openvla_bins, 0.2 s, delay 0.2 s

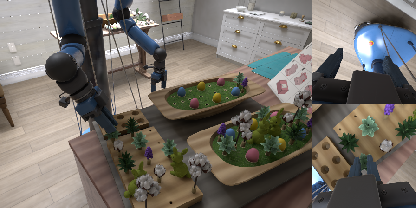R -139 69 655, 48 74 47, -5 56 -82, 17. L 16 -87 1290, -2 82 57, -59 45 -68, 94. Base. Camera 1339, 2 -82 -57

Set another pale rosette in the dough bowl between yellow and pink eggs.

132 104 118 128 128 128 41 128 128 128 128 128 128 255 128 128 128
